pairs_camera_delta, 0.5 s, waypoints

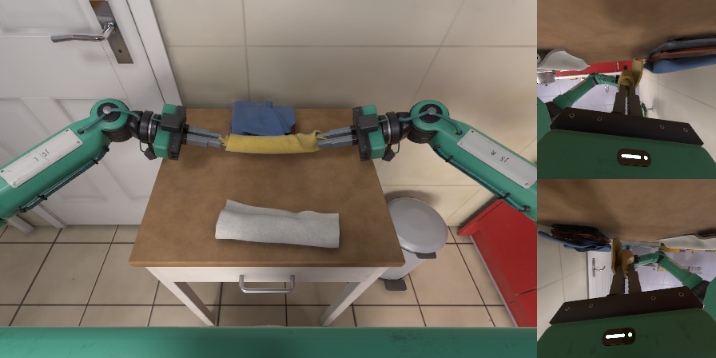R 123 -87 592, -96 14 24, 3 91 -41, 7. L -118 -88 591, 96 15 23, 5 -92 40, 5. Base. Head 0 52. Camera 1299, 0 -61 -79

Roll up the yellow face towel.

R: position x=+0 y=+1 z=-1 rotation rx=+15.2 ry=-1.4 rz=-5.6 grip=-3 | L: position x=-1 y=+1 z=-2 rotation rx=+18.0 ry=+1.9 rz=+5.9 grip=-5 | base forward=+0 left=+0 turn_left=+0.0 | head pan=+0.0 tilt=-0.1
